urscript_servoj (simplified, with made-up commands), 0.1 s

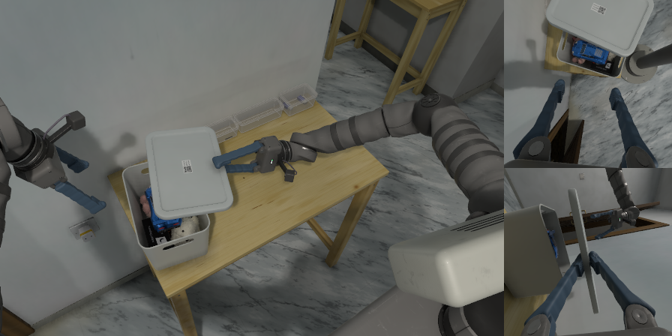R joints 80 35 -118 82 -118 -59 -44, 588 6 239, 18 97 14, -4 -14 99, 5. L joints 90 49 -73 76 -116 113 -102, 622 297 327, 7 -34 -94, -99 5 -9, 95. Camera 63 284 993, 50 -36 -79, -55 -84 4
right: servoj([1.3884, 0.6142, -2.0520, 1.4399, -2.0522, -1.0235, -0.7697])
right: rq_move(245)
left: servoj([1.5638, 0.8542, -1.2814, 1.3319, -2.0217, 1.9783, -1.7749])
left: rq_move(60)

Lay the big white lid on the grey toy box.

right: servoj([1.4143, 0.5002, -2.0865, 1.2963, -2.1127, -1.1186, -0.5936])
right: rq_move(254)
left: servoj([1.5632, 0.8547, -1.2803, 1.3330, -2.0208, 1.9775, -1.7740])
